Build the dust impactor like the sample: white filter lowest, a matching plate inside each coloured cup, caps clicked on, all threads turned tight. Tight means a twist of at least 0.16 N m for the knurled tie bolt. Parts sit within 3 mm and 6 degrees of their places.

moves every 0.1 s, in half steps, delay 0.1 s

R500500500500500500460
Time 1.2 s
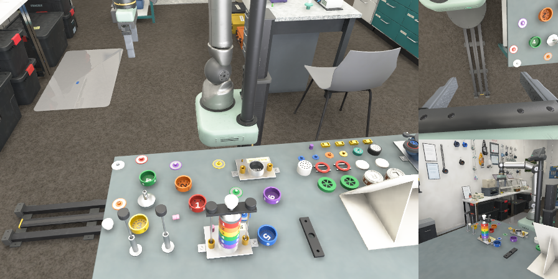C542 R442604477500600500509500400110e513559532

R497512495500500500460
R491532484500498500460
R483554468500496500460
R476574457500494500462
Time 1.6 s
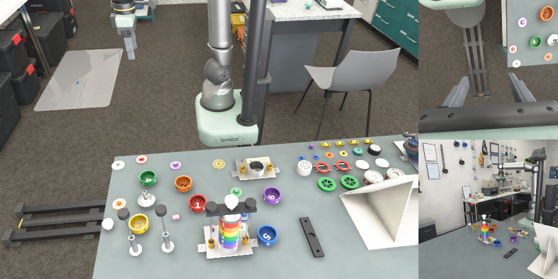C542 R440611473500600500511500401038e510559530

R475586453500494500500
R475590450500494500500
R473590449499494501500
R473590449499494501500
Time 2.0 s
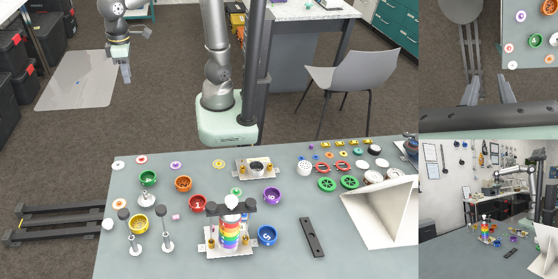C542 R434631462500600500516500401030e499561524

R475588450500494500500
R473590449500494500500
R472590451499496501500
R473590452499496501500
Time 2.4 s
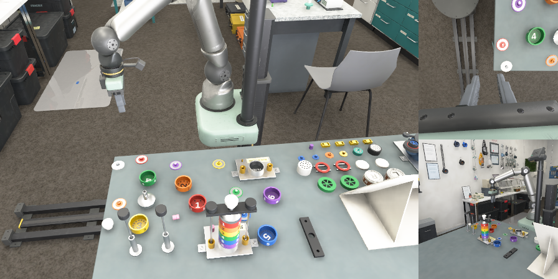C542 R428651451500600500520500402030e486565514

R473590449500494500500
R473588449500492500500
R476588452499494501500
R476590457499494501500
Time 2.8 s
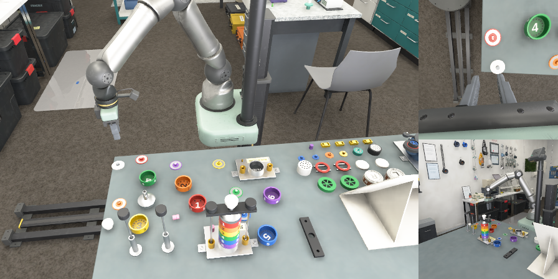C542 R422671440500600501524501403030e473573503

R481578467
R489558482
R495532493
hold
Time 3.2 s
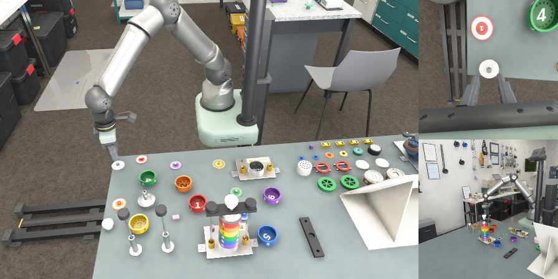C542 R419685435500600500526500403030e467580497

hold
hold
hold
R503520500
R504540498
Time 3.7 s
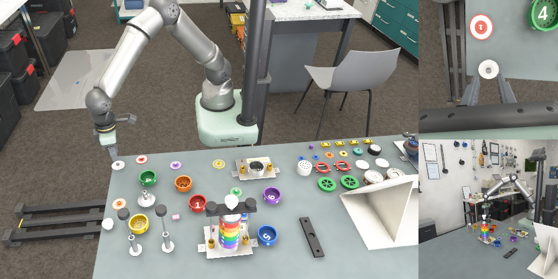C542 R419685435500600500526500403030e466580496

R504546498
R503538500
R500520500
R500506500
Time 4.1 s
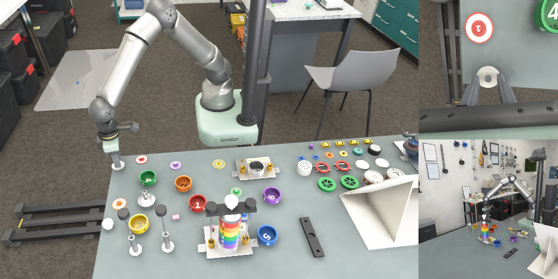C542 R420694435500600500526500403030e464583494

R500500500
hold
R500500500500500500478
hold
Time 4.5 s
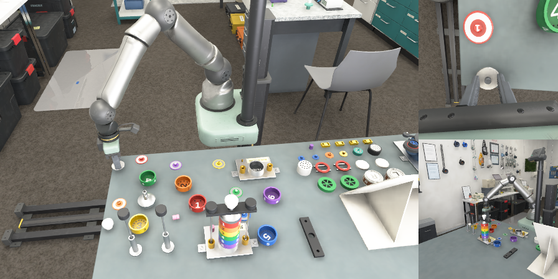C542 R420694435500600500526500403015e464583494

hold
hold
R500498500
R500488500500500500497
R503476500500500500504
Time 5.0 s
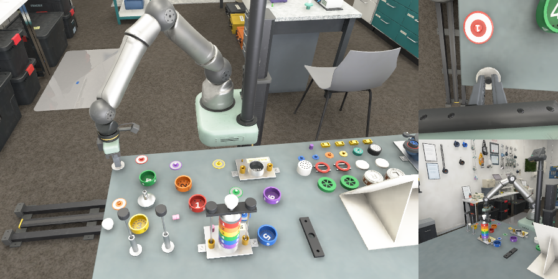C542 R420693435500600500526500403011e465582494

R515464498
R535456497
R565462496
R589474494
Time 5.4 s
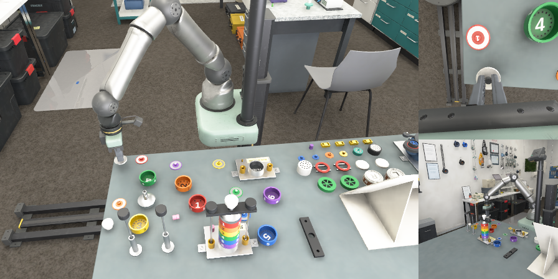C542 R428685434500600500526500403011e471577497

R602484492
R604490492
R604494492
R604494492
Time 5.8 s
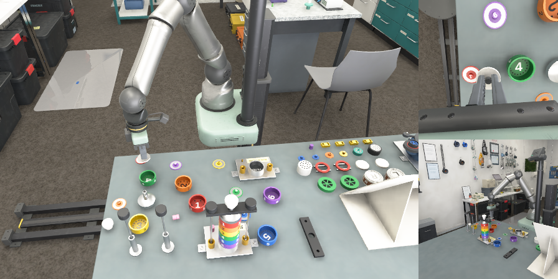C542 R451682432499600500526500403011e483571499

R603494493
R603494493
R604494492
R604494492
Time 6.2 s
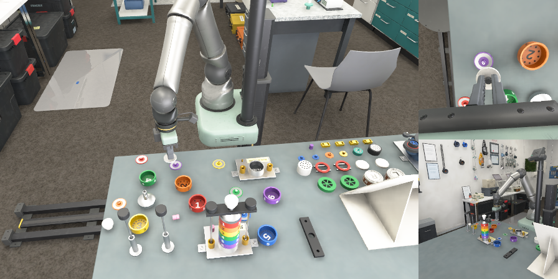C542 R475681430499600500526500403011e493567501

R603496493
R604494492
R604494492
R604494492
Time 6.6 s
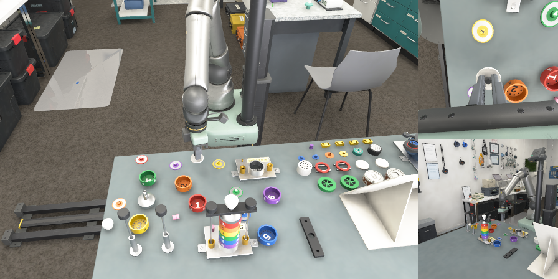C542 R498680429499600500526500403011e500566501

R604494492
R602496492
R604496492
R604496492
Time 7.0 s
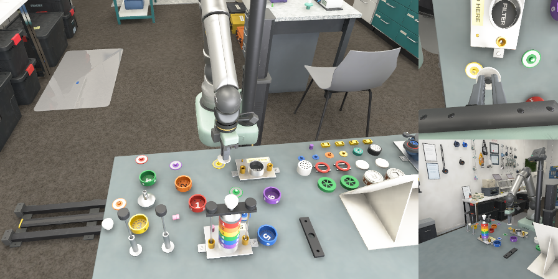C542 R522679427500600500526500403011e507566498

R602500492
R593506492
R566518495
R538524497
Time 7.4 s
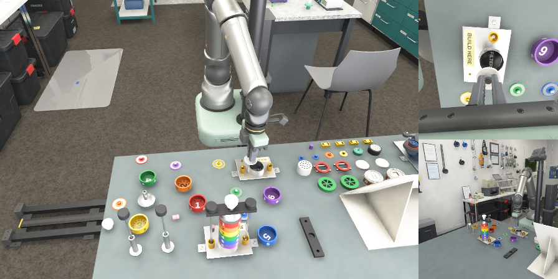C542 R542680425499600500526500403011e512569492

R515516498
R504506501
hold
hold
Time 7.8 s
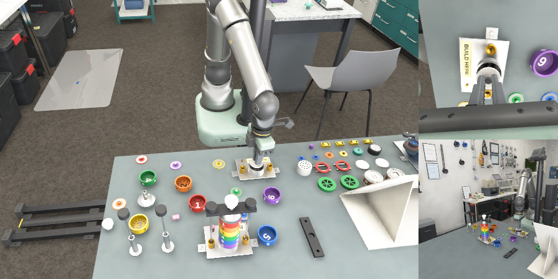C542 R544683425500600500526500403011e513569491

R501516499
R503534497
R501538499
R499532499
